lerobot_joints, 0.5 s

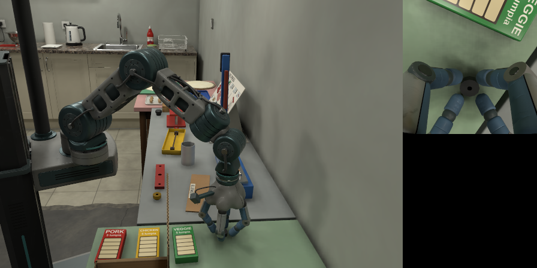R joints 89 -41 42 90 0 48 -98, 354 -495 23, 0 0 -100, 65 76 0, 33, tips 0 -27 157, 25 0 156, 0 25 156, -25 0 156. Torso joints 569. Base. Camera -41 -1092 608, 43 82 -39, 89 -45 3
{"j1.pos": 89.3, "j2.pos": -41.0, "j3.pos": 42.4, "j4.pos": 89.7, "j5.pos": 0.1, "j6.pos": 48.1, "j7.pos": -97.8, "grip.pos": 21, "thumb_x.pos": 0.0, "thumb_y.pos": -26.9, "thumb_z.pos": 156.6, "index_x.pos": 25.3, "index_y.pos": 0.0, "index_z.pos": 156.0, "middle_x.pos": 0.0, "middle_y.pos": 25.1, "middle_z.pos": 156.0, "ring_x.pos": -25.5, "ring_y.pos": 0.0, "ring_z.pos": 155.9, "t1.pos": 569.3, "forward.pos": 0.0, "left.pos": 0.0, "turn_left.pos": 0.0}

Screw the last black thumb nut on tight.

{"j1.pos": 89.3, "j2.pos": -41.0, "j3.pos": 42.4, "j4.pos": 89.8, "j5.pos": 0.1, "j6.pos": 47.9, "j7.pos": -97.8, "grip.pos": 17, "thumb_x.pos": 0.0, "thumb_y.pos": -24.1, "thumb_z.pos": 157.0, "index_x.pos": 24.2, "index_y.pos": 0.0, "index_z.pos": 157.2, "middle_x.pos": 0.0, "middle_y.pos": 23.1, "middle_z.pos": 157.3, "ring_x.pos": -23.5, "ring_y.pos": 0.0, "ring_z.pos": 157.3, "t1.pos": 569.2, "forward.pos": 0.0, "left.pos": 0.0, "turn_left.pos": 0.0}
